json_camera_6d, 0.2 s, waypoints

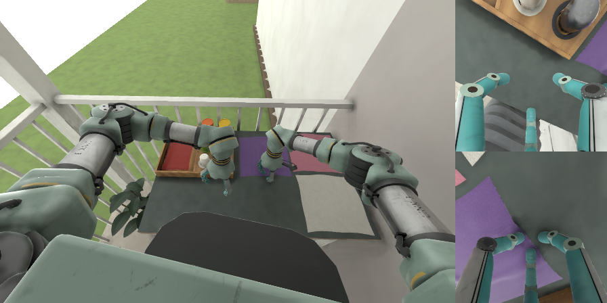R 188 106 798, 2 66 75, -88 36 -29, 26, tips 0 -22 146, 19 11 146, -17 10 145. L -28 116 664, -5 62 78, 54 -64 55, 81, tips 0 49 147, 42 -24 147, -42 -24 147. Base. Head 12 52. Camera 707, 0 -62 -79
{"right": {"position": [0.188, 0.106, 0.798], "rotation": [0.466, 0.661, -0.588, -0.885, 0.363, -0.293], "gripper": 0.026, "thumb": [0.000, -0.022, 0.146], "index": [0.019, 0.011, 0.146], "middle": [-0.017, 0.010, 0.145]}, "left": {"position": [-0.028, 0.116, 0.664], "rotation": [-0.841, -0.451, 0.298, 0.538, -0.643, 0.545], "gripper": 0.081, "thumb": [0.000, 0.049, 0.147], "index": [0.042, -0.024, 0.147], "middle": [-0.042, -0.024, 0.147]}, "base": [0.000, 0.000, 0.000], "head": [0.201, 0.901]}

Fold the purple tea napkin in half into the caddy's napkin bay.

{"right": {"position": [0.188, 0.108, 0.801], "rotation": [0.465, 0.654, -0.597, -0.884, 0.375, -0.277], "gripper": 0.038, "thumb": [0.000, -0.029, 0.148], "index": [0.020, 0.011, 0.147], "middle": [-0.025, 0.015, 0.148]}, "left": {"position": [-0.028, 0.116, 0.664], "rotation": [-0.841, -0.452, 0.298, 0.538, -0.642, 0.546], "gripper": 0.082, "thumb": [0.000, 0.049, 0.147], "index": [0.042, -0.024, 0.147], "middle": [-0.042, -0.024, 0.146]}, "base": [0.000, 0.000, 0.000], "head": [0.203, 0.901]}
